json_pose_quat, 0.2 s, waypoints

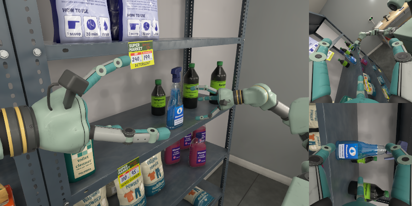R 507 -376 144, 90 36 -23, 40 -49 78, 130, tips 0 -73 146, 64 36 146, -63 36 147. L 329 147 303, -12 -99 -7, -97 13 -22, 142, tips 0 82 147, 71 -41 147, -71 -41 147. Camera 74 357 424, 65 -69 -32, -73 -68 -1
{"right": {"position": [0.507, -0.376, 0.144], "rotation": [0.167, 0.622, 0.478, 0.597], "gripper": 0.130, "thumb": [0.000, -0.073, 0.146], "index": [0.064, 0.036, 0.146], "middle": [-0.063, 0.036, 0.147]}, "left": {"position": [0.329, 0.147, 0.303], "rotation": [0.457, 0.424, -0.596, 0.506], "gripper": 0.142, "thumb": [0.000, 0.082, 0.147], "index": [0.071, -0.041, 0.147], "middle": [-0.071, -0.041, 0.147]}}

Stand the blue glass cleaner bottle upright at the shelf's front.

{"right": {"position": [0.502, -0.377, 0.145], "rotation": [0.165, 0.622, 0.479, 0.597], "thumb": [0.000, -0.074, 0.146], "index": [0.063, 0.036, 0.146], "middle": [-0.064, 0.036, 0.146]}, "left": {"position": [0.330, 0.147, 0.302]}}
